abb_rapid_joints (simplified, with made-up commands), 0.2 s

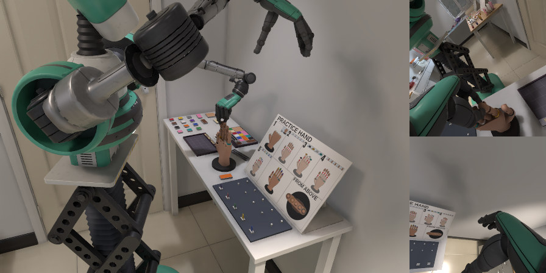R joints 123 16 -83 79 -96 95 -118, 491 13 630, 0 0 -100, 100 0 0, 96, tips 15 -12 123, 21 106 124, 4 106 125, -13 107 122, -28 104 102. L joints 73 66 -88 64 110 -109 -151, 359 465 215, -6 -5 -100, 86 51 -8, 1, tips 15 -35 124, 16 -57 125, 7 -45 63, -10 -43 56, -22 -41 51. Torso joints 377. Base. Camera 336 -772 792, -4 88 -47, 100 5 1
T_ROB_R: MoveAbsJ [123.3,16.4,-82.7,78.8,-95.7,95.0,-118.2], v10, fine, tool0;
T_ROB_R: g_MoveTo 96.0;
T_ROB_R: Set_thumb [14.9,-12.0,123.1];
T_ROB_R: Set_index [21.1,105.6,124.2];
T_ROB_R: Set_middle [3.9,106.3,125.3];
T_ROB_R: Set_ring [-12.6,106.7,121.6];
T_ROB_R: Set_little [-28.2,104.4,102.2];
T_ROB_L: MoveAbsJ [72.8,66.1,-88.1,64.4,110.2,-109.5,-150.9], v10, fine, tool0;
T_ROB_L: g_MoveTo 1.5;
T_ROB_L: Set_thumb [15.0,-34.7,124.1];
T_ROB_L: Set_index [16.0,-57.4,125.0];
T_ROB_L: Set_middle [6.6,-45.0,62.8];
T_ROB_L: Set_ring [-10.4,-42.9,56.0];
T_ROB_L: Set_little [-21.9,-41.4,51.2];
Set_torso [376.6];
Set_base [0.0,0.0,0.0];

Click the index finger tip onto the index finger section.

T_ROB_R: MoveAbsJ [123.2,16.2,-82.7,78.5,-95.7,95.0,-118.3], v10, fine, tool0;
T_ROB_L: MoveAbsJ [72.0,65.4,-88.3,63.3,110.1,-108.7,-151.7], v30, fine, tool0;
T_ROB_L: g_MoveTo 0.0;
T_ROB_L: Set_thumb [16.0,-48.1,120.0];
T_ROB_L: Set_index [18.2,-44.4,120.1];
T_ROB_L: Set_middle [6.6,-45.0,62.7];
T_ROB_L: Set_ring [-10.2,-42.3,56.1];
T_ROB_L: Set_little [-21.3,-40.7,51.3];
